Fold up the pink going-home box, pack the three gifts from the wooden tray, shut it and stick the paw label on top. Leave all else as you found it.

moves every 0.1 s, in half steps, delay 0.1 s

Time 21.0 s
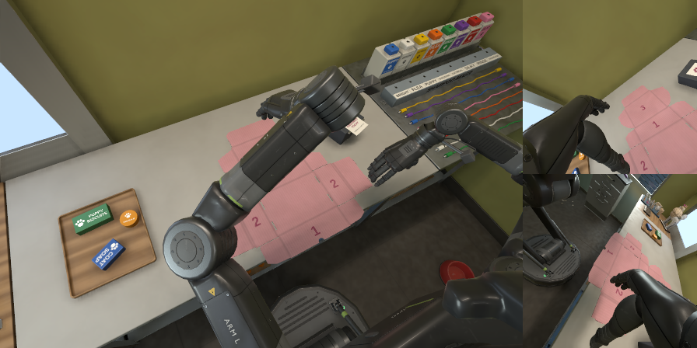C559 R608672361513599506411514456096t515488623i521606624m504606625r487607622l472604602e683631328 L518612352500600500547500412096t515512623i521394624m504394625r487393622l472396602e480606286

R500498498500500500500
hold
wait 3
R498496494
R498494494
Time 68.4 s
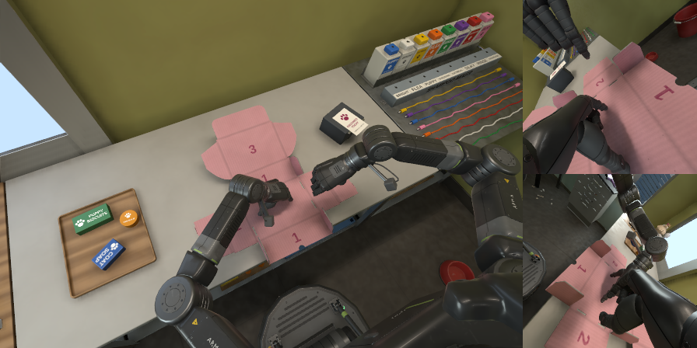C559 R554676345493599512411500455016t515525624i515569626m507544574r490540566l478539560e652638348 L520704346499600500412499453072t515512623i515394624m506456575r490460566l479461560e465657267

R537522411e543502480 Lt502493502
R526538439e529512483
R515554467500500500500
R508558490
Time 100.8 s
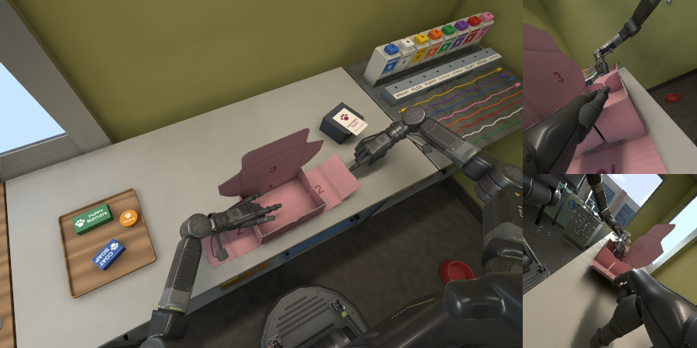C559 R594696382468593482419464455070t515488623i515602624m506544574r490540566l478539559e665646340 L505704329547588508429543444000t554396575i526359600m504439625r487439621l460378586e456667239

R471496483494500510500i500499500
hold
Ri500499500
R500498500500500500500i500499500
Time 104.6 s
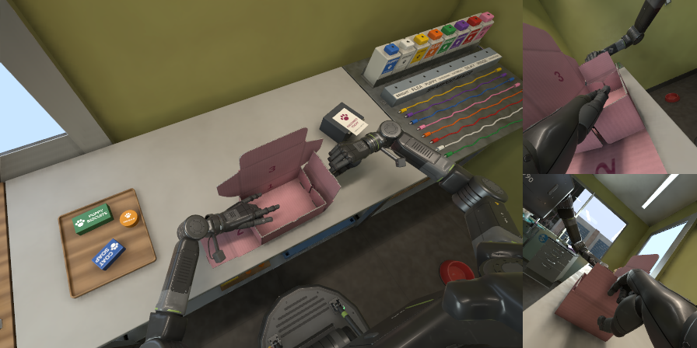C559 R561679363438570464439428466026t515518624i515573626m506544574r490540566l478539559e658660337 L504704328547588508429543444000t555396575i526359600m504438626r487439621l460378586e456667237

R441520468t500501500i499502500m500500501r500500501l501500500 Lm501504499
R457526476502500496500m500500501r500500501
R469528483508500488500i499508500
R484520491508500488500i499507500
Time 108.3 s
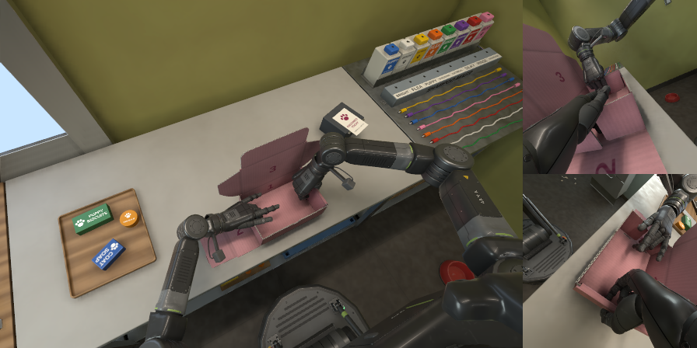C559 R548699356528595515418532454002t516533622i518556621m506544571r490540563l479540556e629644352 L503704328547588508429543444000t555396575i526359600m503439625r487439621l460378586e456667238

R500498500t502523492m500500497r500500497l500501498
R502498500t502525491i502485495m500500497l501501498
Rt502525490i501484494m500500497r500500497l500501498
R504498500t502525489i501483492m500500497r500501497l500501498
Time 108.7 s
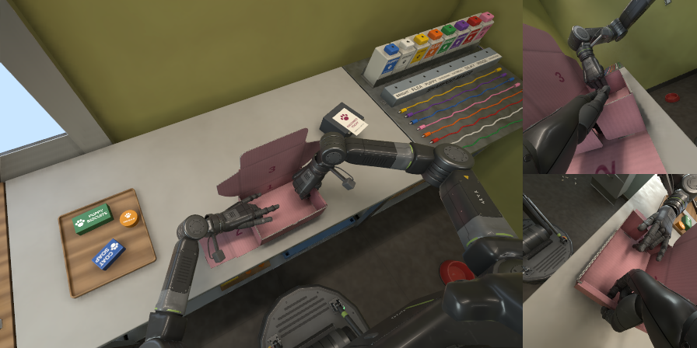C559 R548699356529595516418533453000t516535622i518554622m506544567r490541561l479540554e629644352 L503704328547588508429543444000t555396575i526359600m503439625r487439621l460378586e456667238

Rt503526489i503483492l500500498
R504500502m500501498r499501497l500501498
Ri498482491
R504500502
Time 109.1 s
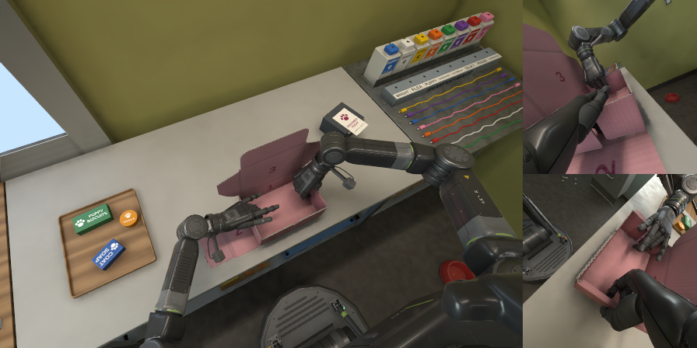C559 R548699356528595515418532453000t518535623i519554623m506544564r490542558l479541552e629644352 L503704328547588508429543444000t555396575i526359600m503439625r487439621l460378586e456667238

hold
hold
R506500500502504500500t501513495i500491496r500500499 L502508496
R506498496500504500500t499500500i499500500r500500501 L502510496
R508482496494504510500t500499500i500501500r500499500
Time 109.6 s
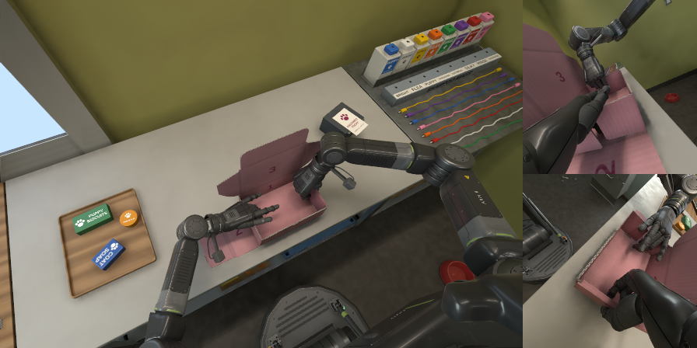C559 R549699356529595516418532454000t517535623i519555623m506545563r490543557l478542551e630644352 L503704328547588508429543444000t555396575i526359600m503439625r487439621l460378586e456667238

R508464500489502520500t500499500i500501500r500499500
R508456504487502529500t501499500i501501500 L504510496
R508462506485502531500t500501499i500503500r500500499 Lm501502500
R510480504483502531500t500502498 Lm501505499
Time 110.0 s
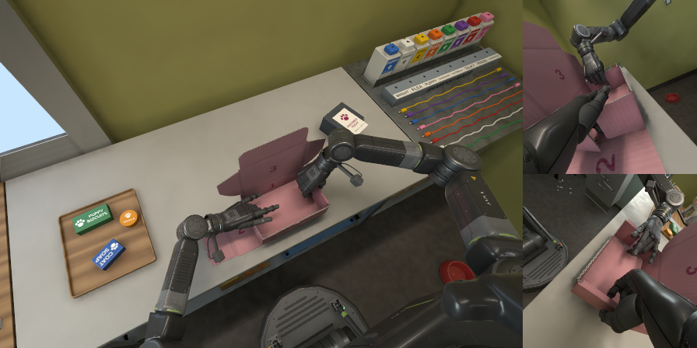C559 R549694355519598510414521453008t517528624i519556623m506545563r490543557l478542551e635644351 L503704328547588508429543445000t555396575i526359600m503436626r487439621l460378586e456667238

R510498506485502529500 Lm501509498
R508516504491500520500t501506498
R506522504t501508498
R504522502t501510497 Lm500505499
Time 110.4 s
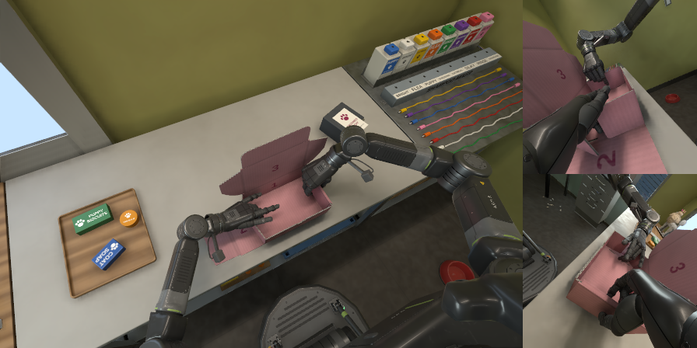C559 R550694355502600501412503452014t517524624i519559623m506546565r490543557l478542551e642648349 L504704329547588508429543445000t555396575i526359600m505438626r487439621l460378586e456667238

R504520500498502502500t501511497m500498498 L500510494496500500500
R502514500t501511497m500498498
R502512500t501512497m500498498r500499501
Rt501514497m500498498
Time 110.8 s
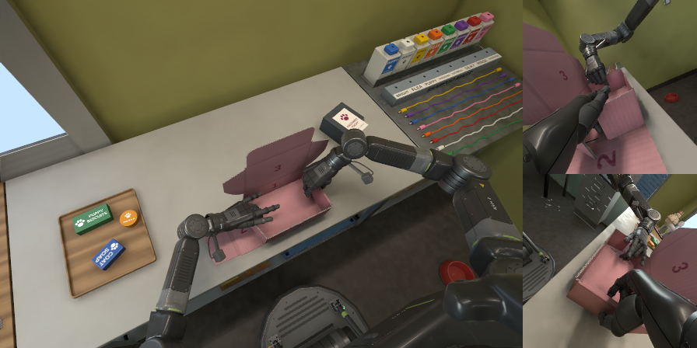C559 R550697356501600501412501453013t517524623i519559623m506546564r490543556l478542551e643649348 L504704329547588507428543445000t555396575i526359600m505440626r487439621l460378586e456667238

Rt501515497r500499502
Rt501516497
Rt501517496m500497498
hold
R504504500t501518495r500499503e508498500
R508492500t501520495
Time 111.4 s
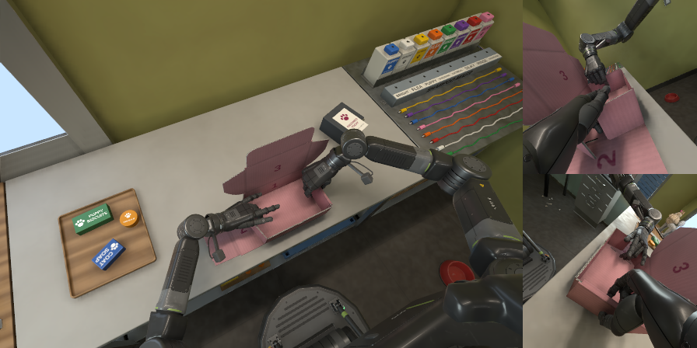C559 R550697356501600502412502452012t517525623i519559623m506545563r490543556l478542551e643649348 L504704328547588507428543445000t555396575i526359600m505440626r487439621l460378586e456667238

R512482502t501521494
R516472503m501497496
R518470507t501521494
R518476509 Lm500506498
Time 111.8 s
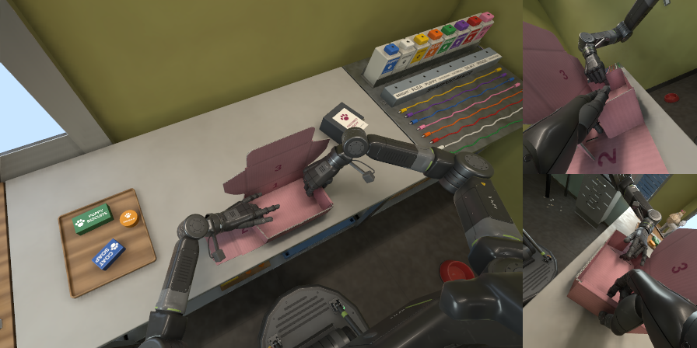C559 R552694356503600501412503452012t517525624i519559623m506545565r490542558l478542551e645647348 L504704328547588507428543445000t555397575i526359600m505437627r487439621l460378586e456667238

R516484507t501523493 Lm500509497
R512490508 L498510494
Rt501524493r499500500 Lm500510496
Rm500497494 Lm500511496
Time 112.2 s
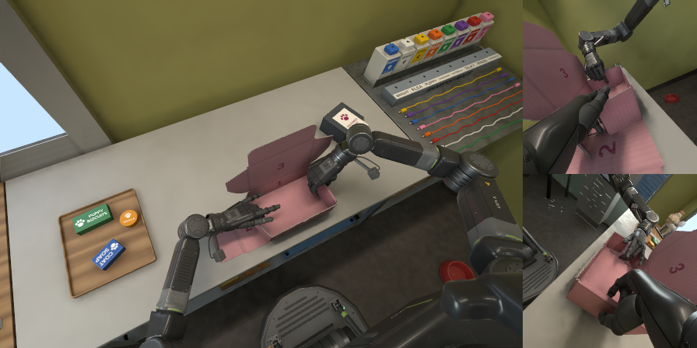C559 R554693357503600501412503452013t517524624i519559623m507545566r490542558l478542551e646647348 L504704329547588507428543445000t555397575i526359600m505435627r487439621l460378586e456667238

Rt501524493 Lm500512495
Rm500497493r500499499 Lm500513495
Rt502525492
R504492502 Lm500514494
R498500500m500497493 Lt499500500
R490506496m500497492 Lt500500501m500515494
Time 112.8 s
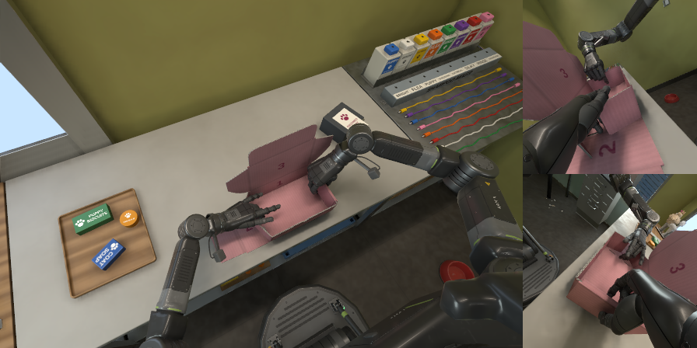C559 R554693357503600501412503452013t517525624i519559623m506546565r489542557l478542551e646647348 L504704329547588507428543445000t555396575i526359600m505435627r487439621l460378586e456667238

R482512495
R476512493t501526492m501496493r500501500 Lm500507498
R472508491m501496496 Lm500502500
R472502491 Lm500496502
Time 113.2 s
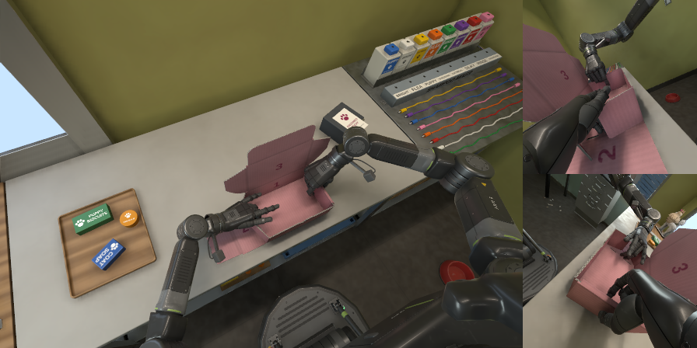C559 R552696357502600501412502453010t518526624i519559623m507544557r489542557l478542551e644648348 L503704329547588508429543445000t555397576i526359600m505448622r487439621l460378586e456667238

R478500491 Lm500491504
Rm500498501 Lt501501500
Rm500498502 Lt502501500m500507497
Rm500498503
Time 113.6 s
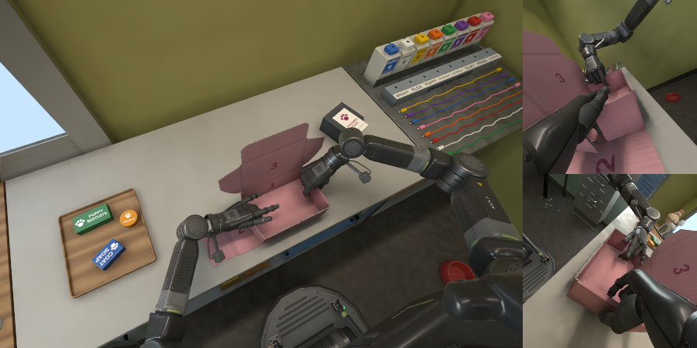C559 R549696356502600501412502453009t518527624i519559623m507543555r489543557l478542551e641649349 L503704328547588508429543444000t553396576i526359600m505441625r487439621l460378586e456667238

Rt500523492m500499504
Rm500499505
Rt499523492m499499506 Lt501501501
hold
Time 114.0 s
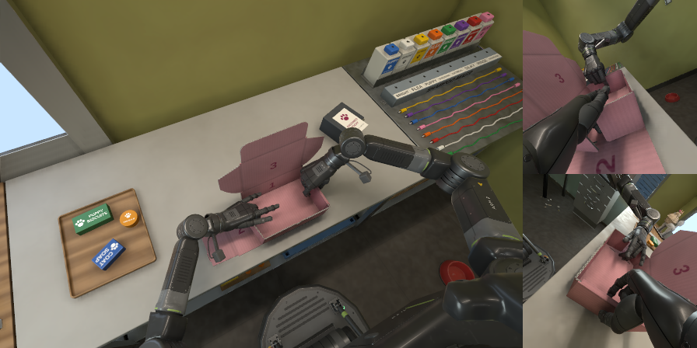C559 R549696356501600501412502453009t517527624i519559623m507543557r489543557l478542551e642649349 L503704328547588507429542444000t554396575i526359600m505450622r487439621l460378586e456667238

Rt499522492m500499506
Rm500499507
Rt499515495i500507501m500499512r500499502l500499501
Rt498507497i499516502m500502515r500498504l501498505
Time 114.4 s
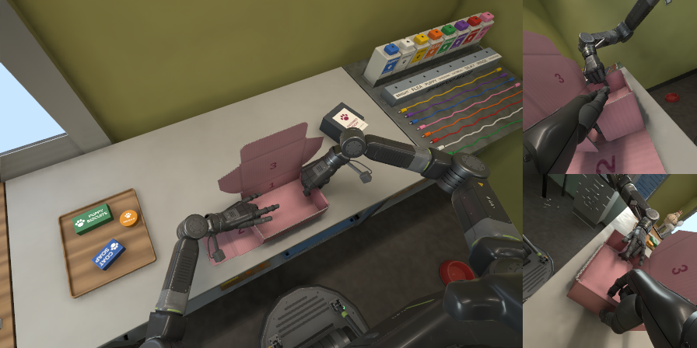C559 R549696356501600501412501453008t516528624i519559623m507543559r489543557l478542551e642649348 L503704328546588507429542444000t553396576i526359600m505450622r487439621l460378586e456667238

Rt497504498i497516502m500500516r500500504l500499504
Rt497502499i497511501m499502519r500500504l500499503
Rt498502499m499502515r500501503l501498503
Rt498500500i499502500m500501502r500499503l501498503
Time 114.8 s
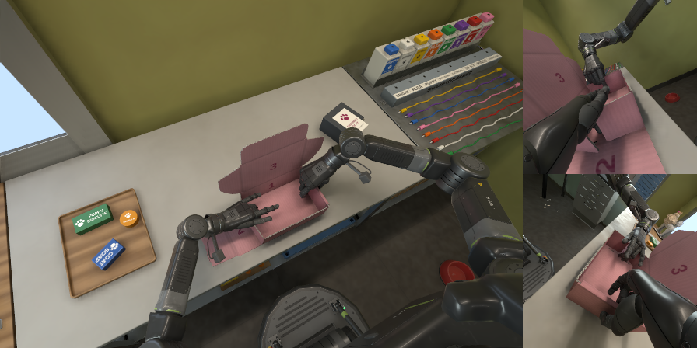C559 R548696356501600500412501453020t514525623i516576625m506544578r490542561l478540555e642649349 L503704328547588508429542444000t553396576i526359600m505450622r487439621l460378586e456667238

Rt499499500m500500495r500500503
Rt499499500r500499503l500500502
Rt500498500m500499498r501499504
Rt500497501m500499498
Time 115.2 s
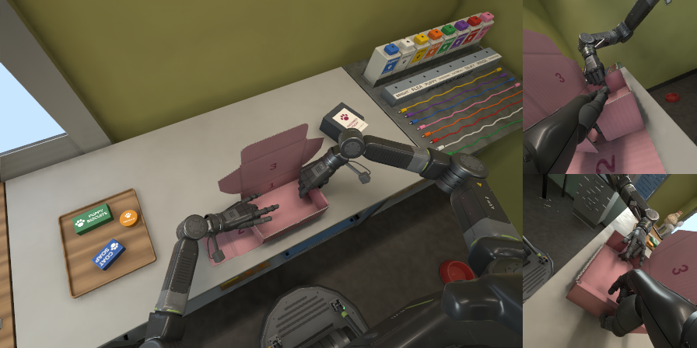C559 R548696355501600500412501453024t514522624i515577625m506544576r490541565l479538559e641649348 L503704328547588508429543444000t553396576i526359600m505450622r487439621l460378586e456667238

Rt501497501r501498503l500501501
Rt501496501m500500499r500499500
R504492500t501497500r499500499
R508480502t501497500
R512474504r500501498
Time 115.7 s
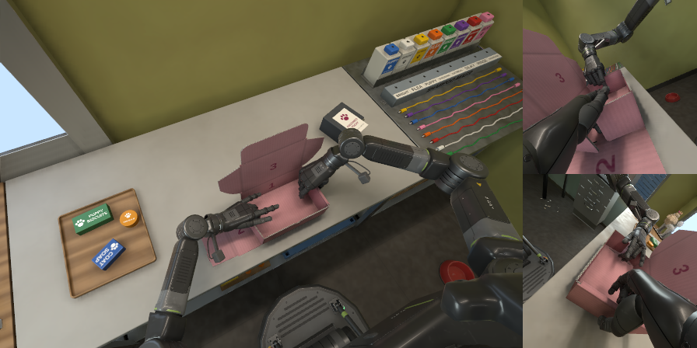C559 R548696355501600500412501453028t514518625i515577625m506544574r490540567l478539560e641649348 L503704328547588508429543444000t553396576i526359600m505450622r487439621l460378586e456667238

R514474505
R516484507r500500499
R518492509
R518500507
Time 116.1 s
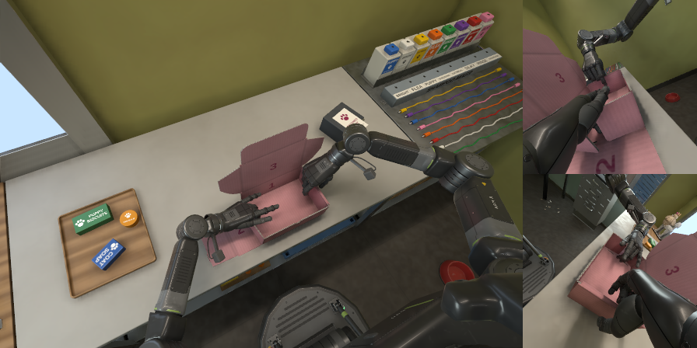C559 R551692356501600500412501453030t515516625i515577625m506544574r490541566l478539560e644647348 L503704328547588508429543444000t553396576i526359600m505450622r487439621l460378586e456667238

R512504506
R506504502
R502502502
hold
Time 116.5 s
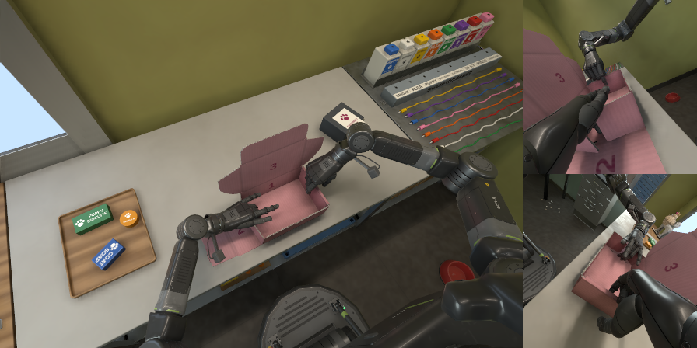C559 R553692358501600500412500453030t515516625i515577625m506544574r490540566l478539560e645647348 L503704328547588508429543444000t553396576i526359600m505450622r487439621l460378586e456667238

hold
R500514500e500498500
R500524498
R502532500
R504538500
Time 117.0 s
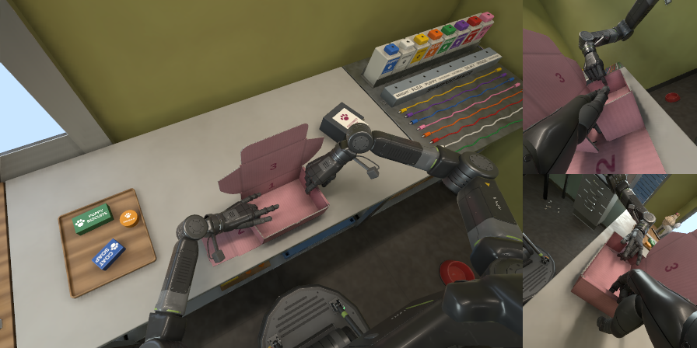C559 R553693358500600500412500453030t515516625i515577625m506543571r490540566l478539560e645647348 L503704328547588508429543444000t553396576i526359600m505450622r487439621l460378586e456667238

R506538502m500500505
R508536502m500499507
hold
Rm500499509
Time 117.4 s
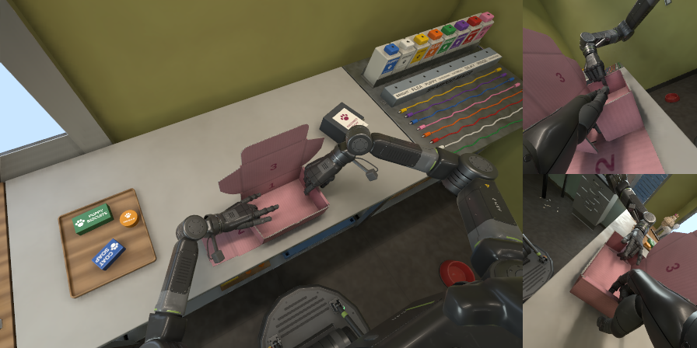C559 R552694357498600501412499453029t515516625i515577625m506543567r490540566l478539560e645648348 L503704328547588507429543444000t553396575i526359600m505450622r487439621l460378586e456667238

Rm500499510
Rm500499511
Rm500500511
R510524502t500497500i500503500m500500512
R508506500m499502511
R506492498t500498500m499502512
R502484496m499504510
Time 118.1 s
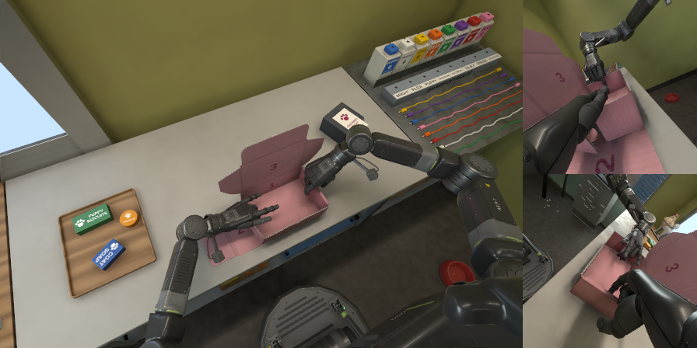C559 R552693357499600501412500453031t515514625i515579625m507541572r490540566l478539560e645647348 L503704328547588507429543444000t553396575i526359600m505450622r487439621l460378586e456667238

R496464494m499504508
R492438494m500502506
R475426487m500501500
R453438472m500499496
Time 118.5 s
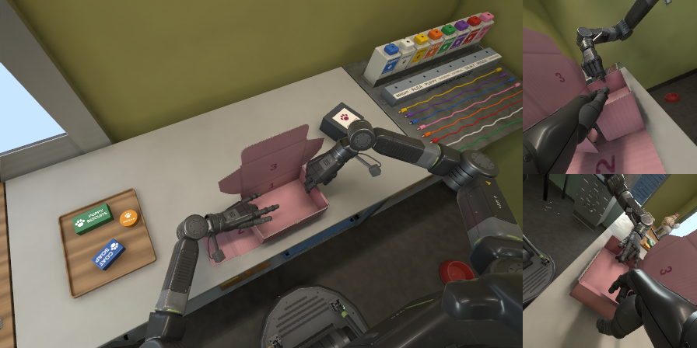C559 R552687357501600500412500453034t515513624i515580625m506545583r490540566l478539560e645645349 L503704328547588508429543444000t553396575i526359600m505450621r487439621l460378586e456667238

R430462455m500498493e445484516
R416482447m500499496e433490515
R430494455m500499498e440494510
R461498475m500500497
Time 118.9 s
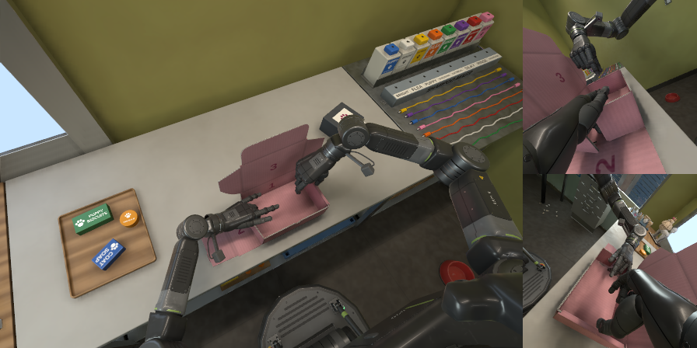C559 R538678348501600500412501453034t515513624i515580625m506544578r490540566l478539560e631641352 L503704328547588508429543444000t553396575i526359600m505450622r487439621l460378586e456667238

hold
R502498500
hold
hold
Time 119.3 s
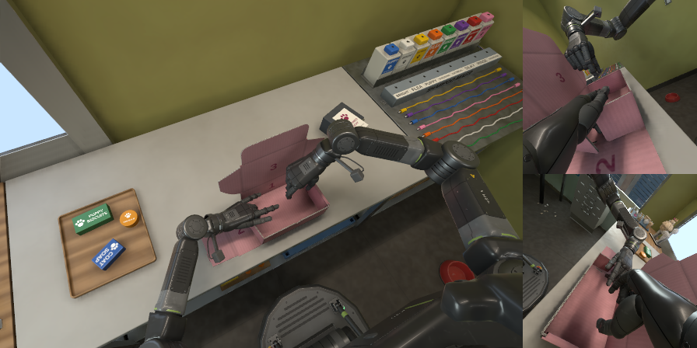C559 R535678347501600500412501453034t515513624i515580625m506544575r490540566l478539560e630641352 L503704328547588508429543444000t553396576i526359600m505450621r487439621l460378586e456667238

L504504494
L504494496
L504474496
L502452496
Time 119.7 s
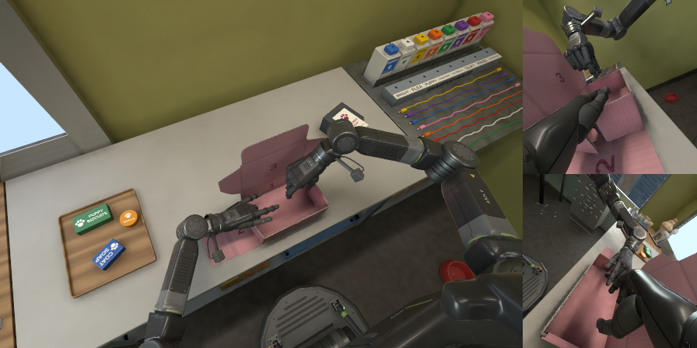C559 R535678347501600500412501453034t515513624i515580625m506544575r490540566l478539560e630641352 L503703328547588507429542444000t554397576i526359600m505450621r487439621l460378586e456666237

L496426494
R502504498 L492414492
R502536498 L480404489e478456495
R502570500 L469408485500502502500e476452493
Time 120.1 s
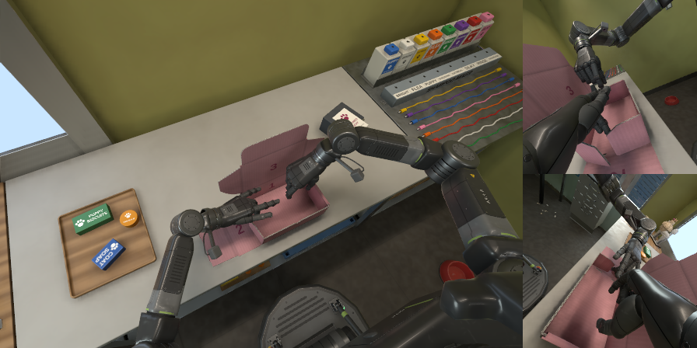C559 R535678347501600500412501453034t515513624i515580625m506544575r490540566l478539560e631641352 L502689327547588506429542444000t555397576i526359600m505450621r487439621l460378586e453662237

R504590500 L449428476499504514500
R502588500 L433454469497506526500
R502580498 L417470463497508536500
R502570498 L408480459497510538500
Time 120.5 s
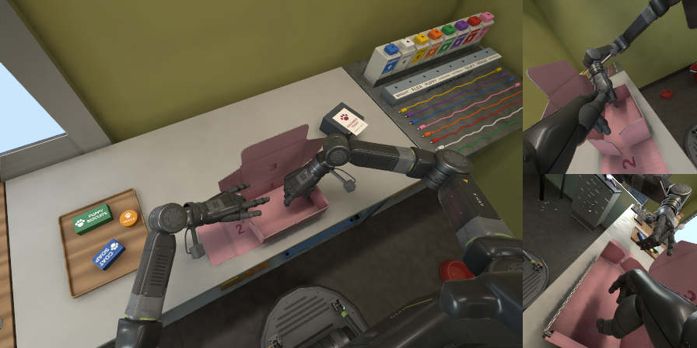C559 R535697347501600500412501453034t515513624i515580625m506544575r490540566l478539560e631650350 L488677321534594504421530446000t555397576i526359600m505450621r487439621l460378586e447650233

R502552498 L404482458497510538500
R502534498 L406486458497510536500
L410496459497508536500
R504514500 L416512461495508534500e491472476
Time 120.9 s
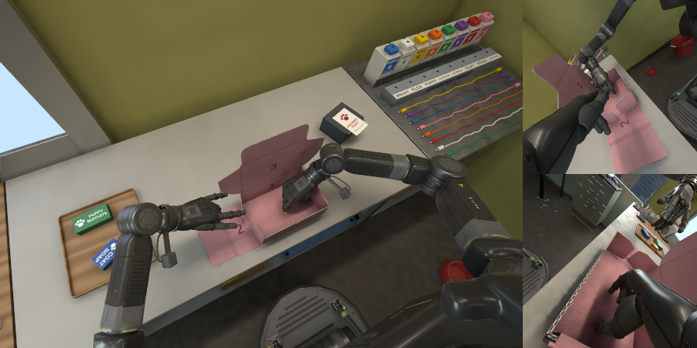C559 R535703346500600500412500453034t515513624i515579625m506544575r490540566l478539560e631654349 L471674314513599501414512451000t555397576i526359600m505450621r487439621l460378586e445645230

L423540463493504530500
Ri499502501 L431562463491502522500
L441580462491500518500
Rt500502500i499503501 L449580466491500516500
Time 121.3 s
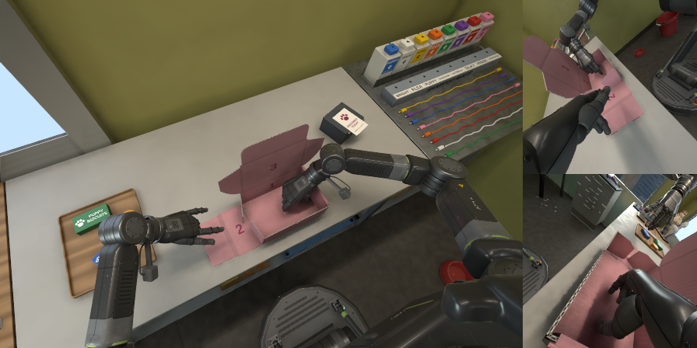C559 R535703346500600500412500453034t515512624i515578625m506544575r490540566l478539560e631654349 L455683306494600497412493453000t555397576i526359600m505450621r487439621l460378586e444642225

L467554479494500512500
L488522492
Ri500504500
Rt501503500i500505500 L502498502
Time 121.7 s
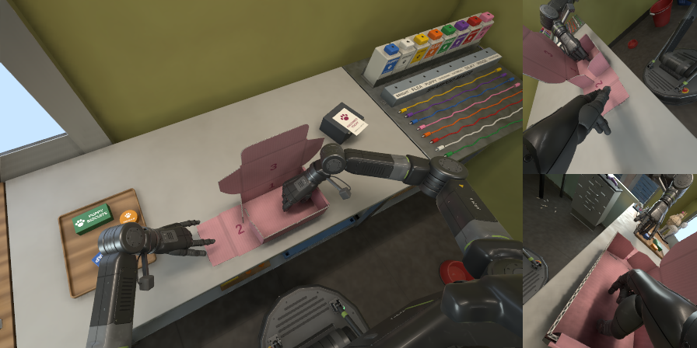C559 R535703346499600500412499453034t515512624i515578626m506544575r490540566l478539560e631654349 L449692302488599493413486453000t555397576i526359600m505450621r487439621l460378586e445644222

hold
Ri499505500 Lt503502502i499500500
Lt514519514i496508508m500505494r500504497l500502502
Lt512554537i492519516m501511476r502518484l503517513
Ri499505500 Lt482588546i491530520m502508462r503523465l513559514
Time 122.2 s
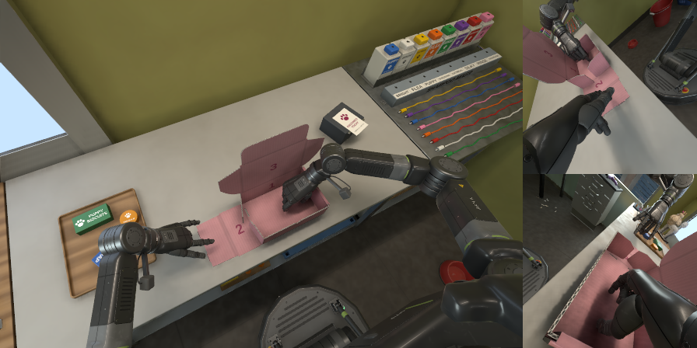C559 R535703346500600500412500453034t515513624i515579625m506544575r490540566l478539560e631654349 L450692302488599493413486453000t564407585i524364605m505454617r488442619l460380588e444644222

Lt449594532i493523514m501500464r502516456l518578484
Li497517508m500497480r501503465l514559462
Ri499505500 Lt472530498i499507503r500498481l509522464
Lt489511497m500499497l503502482
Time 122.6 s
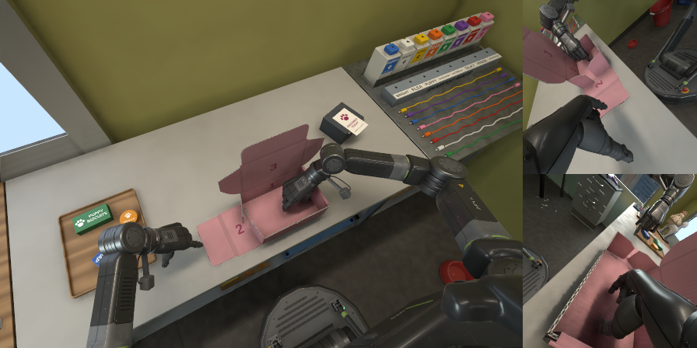C559 R535703346500600500412500453034t515513624i515580625m506544575r490540566l478539560e631654349 L450692302488599493413486453067t520508625i516394624m506458577r490460569l479461567e445644222

Ri499506500 Lr500499497l500500495
L517494513502500496500l501500498
L545490538504498492500l500500498
Rt501503500i499506501 L572486559506496488500
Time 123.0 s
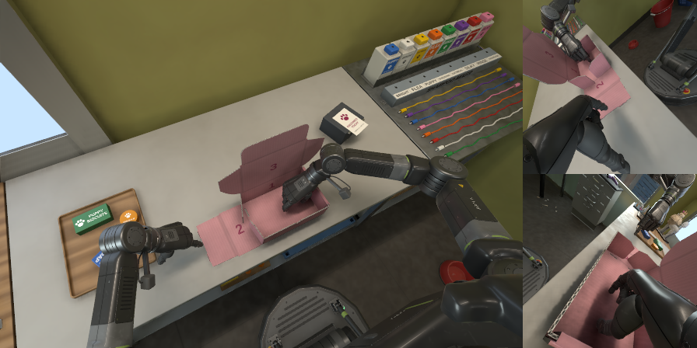C559 R535703346500600500412500453034t515513624i515580625m506544575r490540566l478539560e631654349 L451692303489599494413488453071t515512623i515394624m506457575r490460566l479461562e445644222

L583484567507496486500
L580488563508496488500e508510544
L576498557506496490500
L570510549504496492500
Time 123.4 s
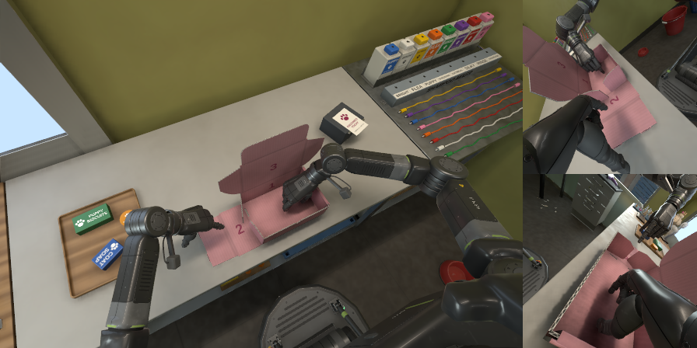C559 R535703347500600500412499453033t515514624i515580626m506544575r490540566l478539560e631654349 L467690316497600498413497450072t515512623i515394624m506457575r490459566l479461560e446647231

L564522540
Rt500502500i498506500 L555526530
L545518522
L537510519502500500500
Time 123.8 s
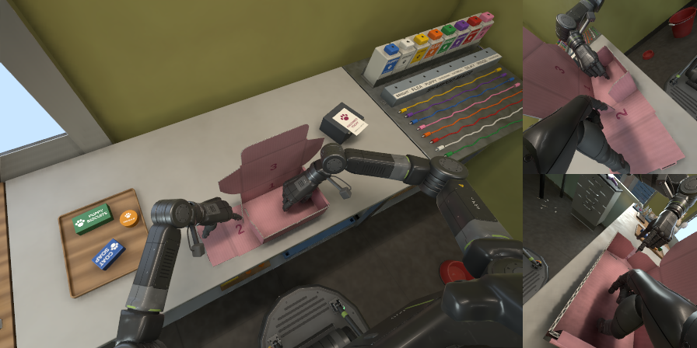C559 R535703347500600500412499453033t515514624i515580626m506544575r490540566l478539560e631654349 L479694324500600499414500449071t515512623i515394624m506457575r490459566l479461560e448650238

L531504517
Ri499507500 L527502513
L520498511
Rt501501500 L502496502
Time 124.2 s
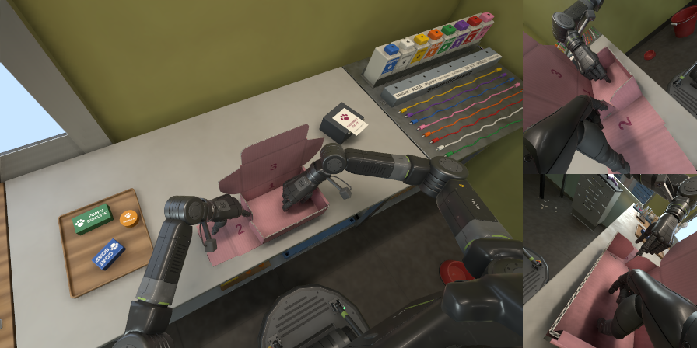C559 R535703346500600500412499453033t515514624i515580626m506544575r490540566l478539560e631654349 L485695327500600500414500449071t515512623i515394624m506457575r490459566l479461560e450652242

L477494487
L449492470500500502500
L430488455498502506500e482478457
L420486447496502508500e480472453
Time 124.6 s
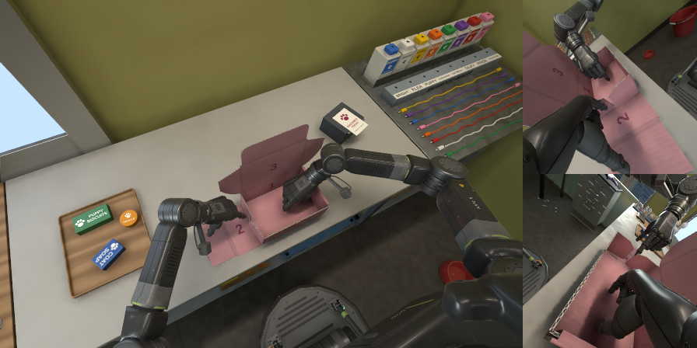C559 R535703347500600500412499453033t515514624i515580626m506544575r490540566l478539560e631654349 L479694324500600500414500449071t515512623i515394624m506457575r490459566l479461560e449651239

L416486441494504508500e482472453
L416488439492504508500e486476452
L416488441494502510500
Rt501500501 L418494443494502510500
